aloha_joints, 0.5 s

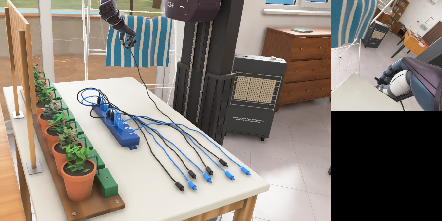R joints 51 96 -100 139 87 -82 -122, 91 -325 193, -9 -10 -99, -96 26 6, 9, tips 13 28 105, 20 49 106, 6 50 105, -8 36 47, -19 35 42. Torso joints 789. Base. Camera 1025 857 536, -66 -63 -40, -72 69 9
[0.892, 1.680, -1.746, 2.417, 1.517, -1.431, -2.128, 0.11, 0.013, 0.028, 0.105, 0.020, 0.049, 0.106, 0.006, 0.050, 0.105, -0.008, 0.036, 0.047, -0.019, 0.035, 0.042, 0.789, 0.000, 0.000, 0.000]

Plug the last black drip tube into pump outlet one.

[0.922, 1.579, -1.702, 2.428, 1.578, -1.407, -2.017, 0.00, 0.014, 0.040, 0.101, 0.019, 0.043, 0.104, 0.005, 0.045, 0.103, -0.008, 0.036, 0.047, -0.019, 0.035, 0.042, 0.789, 0.000, 0.000, 0.000]
